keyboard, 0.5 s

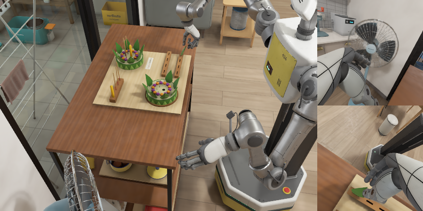R 137 1044 1473, -39 92 8, 90 39 -17, 16, tips 16 35 135, 26 66 136, 7 67 135, -10 43 71. L 92 926 643, -58 68 45, 67 9 73, 104, tips 9 10 133, 25 -112 135, 6 -113 135, -11 -113 131. Camera 1155, -2 73 69, 100 3 0

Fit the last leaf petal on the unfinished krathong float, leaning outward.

R> a16 f36 w3 k1
